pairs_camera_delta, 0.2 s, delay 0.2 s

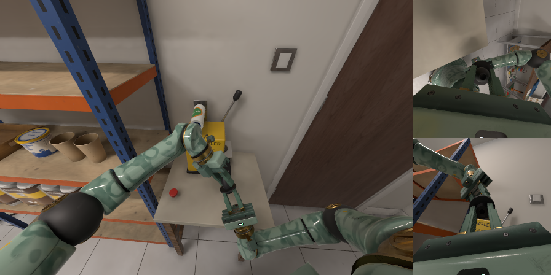R 78 186 473, -36 -93 -7, 92 -35 -19, 25. L 66 152 472, 58 74 34, 67 -20 -71, 27. Base. Head -22 38. Camera 647, 0 -79 -62

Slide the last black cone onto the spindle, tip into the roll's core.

R: position x=+2 y=+3 z=+1 rotation rx=-0.6 ry=+0.1 rz=-0.1 grip=-25 | L: position x=-2 y=-3 z=-1 rotation rx=+0.0 ry=+0.4 rz=+0.3 grip=+31 | base forward=+0 left=+0 turn_left=+0.0 | head pan=+0.1 tilt=+0.0
